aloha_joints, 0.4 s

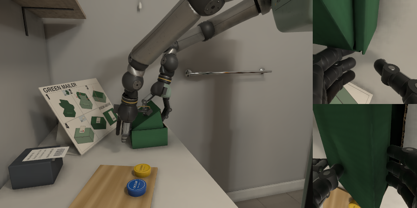R joints 66 16 -93 74 -55 -27 -67, 601 -15 126, 28 14 -95, -86 -40 -32, 58, tips 0 -39 145, 23 38 146, 0 37 146, -23 37 147. L joints 71 6 -121 39 -36 8 68, 701 96 66, 26 -16 -95, -36 90 -25, 25, tips 0 22 145, 23 -21 147, 0 -20 147, -23 -21 147. Torso joints 928. Base. Camera 416 783 355, 21 -95 -22, -98 -21 -2
[1.247, 0.098, -2.120, 0.673, -0.632, 0.142, 1.192, 0.19, 0.000, 0.022, 0.145, 0.023, -0.021, 0.147, 0.000, -0.020, 0.147, -0.023, -0.021, 0.147, 1.155, 0.286, -1.628, 1.297, -0.967, -0.477, -1.161, 0.46, 0.000, -0.039, 0.145, 0.023, 0.038, 0.146, 0.000, 0.037, 0.146, -0.023, 0.037, 0.147, 0.928, 0.000, 0.000, 0.000]

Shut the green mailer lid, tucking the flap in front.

[1.246, 0.096, -2.120, 0.671, -0.632, 0.143, 1.191, 0.20, 0.000, 0.022, 0.145, 0.023, -0.021, 0.146, 0.000, -0.020, 0.147, -0.023, -0.021, 0.147, 1.159, 0.233, -1.622, 1.199, -1.062, -0.405, -1.157, 0.37, 0.000, -0.035, 0.145, 0.023, 0.036, 0.146, 0.000, 0.036, 0.147, -0.023, 0.035, 0.146, 0.928, 0.000, 0.000, 0.000]
